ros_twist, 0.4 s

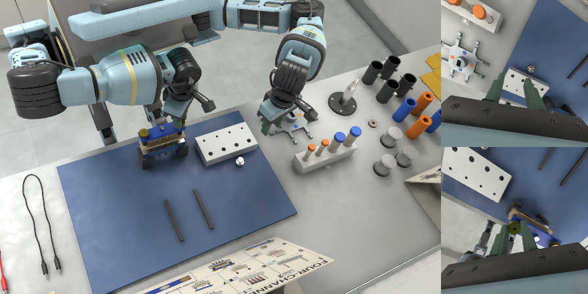R 394 27 179, 0 0 -100, 62 -78 0, 24. L 524 245 181, 0 0 -100, 15 -99 0, 38. Base. Camera 943 -277 1066, -41 34 -85, 50 86 11

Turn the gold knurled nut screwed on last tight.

right_twist: {linear: {x: 0.002, y: 0.000, z: 0.000}, angular: {x: 0.00, y: 0.00, z: -2.01}}
right_gripper: {position: 0.000}
left_twist: {linear: {x: 0.000, y: 0.000, z: 0.000}, angular: {x: 0.00, y: 0.00, z: 0.00}}
left_gripper: {position: 0.038}
cmd_vel: {linear: {x: 0.000, y: 0.000}, angular: {z: 0.000}}
